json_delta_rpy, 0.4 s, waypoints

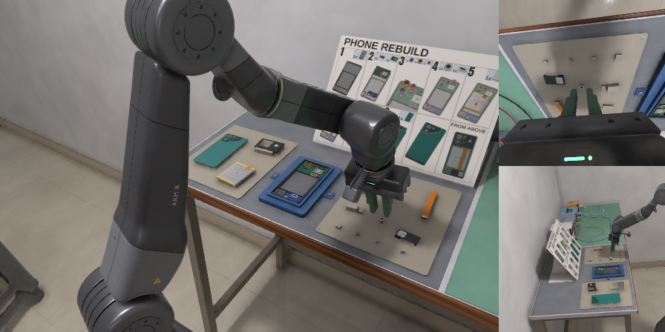R 529 -235 46, 28 -10 -95, 1 100 -10, 18. Base. Camera -126 -405 602, 65 50 -57, 58 -82 -6

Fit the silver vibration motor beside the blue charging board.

{"arm": {"position": {"x": 11.3, "y": -4.1, "z": -19.2}, "rotation": {"roll": 5.5, "pitch": 16.0, "yaw": 0.5}}, "base": {"forward": 0.0, "left": -0.1, "turn_left": 0.0}}
